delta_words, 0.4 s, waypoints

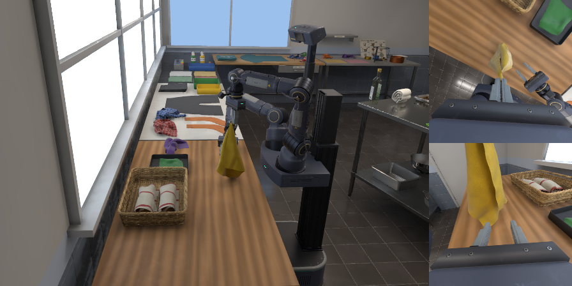R 79 809 1761, -15 36 -92, -99 -1 16, 44. L 112 580 1649, 0 100 0, -48 0 88, 2. Base. Camera 905, 1 39 92, 100 -2 0

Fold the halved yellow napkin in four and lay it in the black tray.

R left 2 near 1 tipnear 1 cw 1 L down 10 open 1
